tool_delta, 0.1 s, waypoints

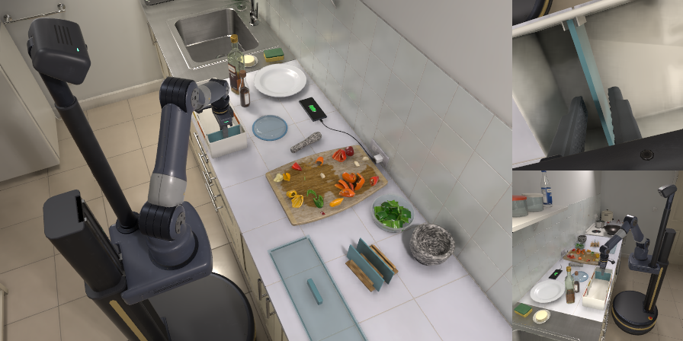R -175 1152 1164, 0 100 1, -39 -1 92, 24. Base. Camera 1226, -3 77 64, 100 4 0

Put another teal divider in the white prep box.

R500501469500500502500 B500500500
